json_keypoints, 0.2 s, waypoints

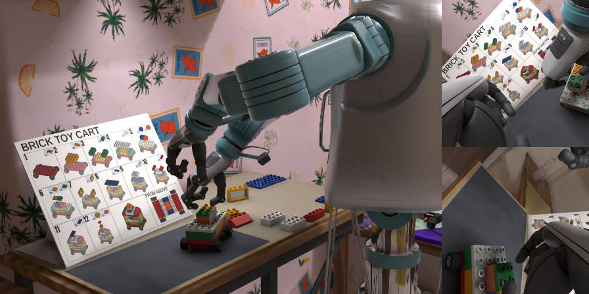R 411 140 100, 17 -15 -97, 62 78 -1, 17, tips 17 24 106, 17 70 108, 6 43 74. L 381 280 205, 0 0 -100, -94 34 0, 17, tips 17 -24 107, 17 -69 108, 6 -44 74. Base. Camera -195 1429 585, 39 -89 -23, -92 -39 -2
{"right": {"points": [390.0, 158.1, 217.3, 399.3, 125.6, 100.6, 422.4, 154.6, 100.3], "thumb": [16.7, 24.5, 106.3], "index": [17.2, 69.7, 108.0], "middle": [6.0, 43.4, 73.8]}, "left": {"points": [380.7, 279.3, 325.2, 363.2, 286.2, 205.2, 398.4, 273.3, 205.2], "thumb": [16.9, -24.1, 106.7], "index": [17.2, -69.3, 107.7], "middle": [6.3, -43.7, 73.9]}, "base": [0.0, 0.0, 0.000]}

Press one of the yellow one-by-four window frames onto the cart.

{"right": {"points": [391.0, 157.7, 238.4, 400.2, 125.0, 121.8, 423.4, 154.1, 121.5], "thumb": [16.7, 24.6, 106.2], "index": [17.2, 68.9, 107.9], "middle": [6.0, 43.4, 73.9]}, "left": {"points": [380.6, 279.3, 325.2, 363.2, 286.2, 205.2, 398.5, 273.3, 205.2], "thumb": [17.0, -24.5, 106.7], "middle": [6.3, -43.8, 73.2]}}
